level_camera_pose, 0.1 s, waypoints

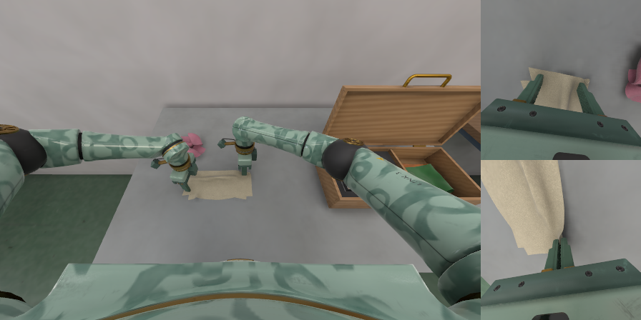R 16 566 347, 1 99 -17, -1 17 99, 3. L -201 578 310, 0 100 0, 16 0 99, 67. Base. Head 0 54. Camera 591, 0 81 58, 100 0 0
R504642337501599483499517599003 L450644327500600500516500599067 B500500500 E500500

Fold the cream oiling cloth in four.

R504642337500599484499516599006 L449646327500600500513500599073 E499500
